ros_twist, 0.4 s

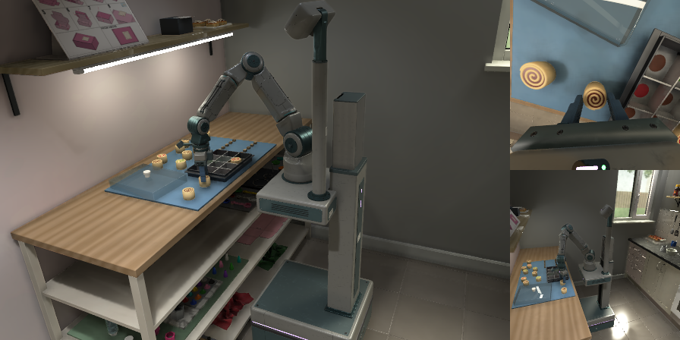R 397 242 56, 0 0 -100, 42 -91 0, 45. Base. Camera -559 1552 781, 44 -80 -40, -89 -46 -6

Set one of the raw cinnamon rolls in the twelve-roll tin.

twist: {linear: {x: -0.017, y: -0.106, z: 0.119}, angular: {x: 0.00, y: 0.00, z: 0.02}}
gripper: {position: 0.041}
cmd_vel: {linear: {x: 0.000, y: 0.000}, angular: {z: 0.000}}
